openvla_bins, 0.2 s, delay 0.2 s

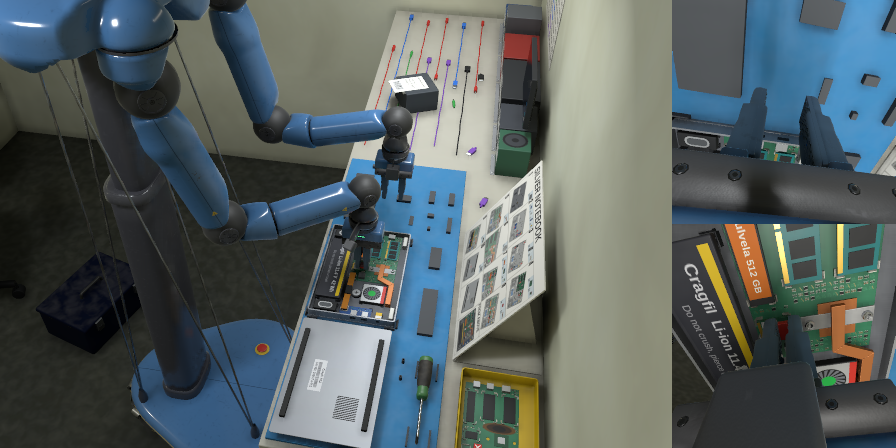R 65 93 1710, 1 75 67, 98 13 -16, 10. L 150 -81 1829, 1 74 67, 98 13 -16, 32. Base. Camera 1259, -1 -74 -67

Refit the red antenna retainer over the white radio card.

128 129 129 128 128 128 23 128 128 128 128 128 128 88 128 128 128
